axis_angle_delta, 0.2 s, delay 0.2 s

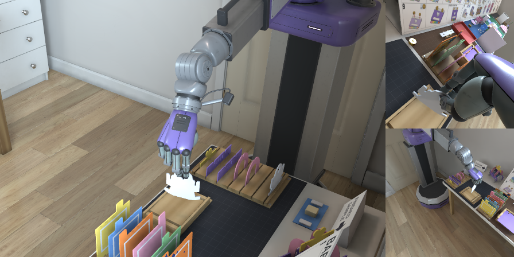R 753 87 854, -2 -1 -100, 93 35 -3, 1, tips 15 40 122, 24 56 121, 7 55 122, -8 30 73, -17 31 65. Camera 1427 553 1494, -70 -47 -54, -58 81 5

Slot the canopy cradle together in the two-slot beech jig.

position: 4.4 -1.8 -2.7; rotation: -0.04 -0.03 -1.00 13.9; gripper: 0.0; thumb: 0.0 0.2 -0.1; index: 0.0 -0.1 0.0; middle: 0.0 -0.1 -0.1; ring: 0.0 0.0 0.1; little: 0.1 0.1 0.2
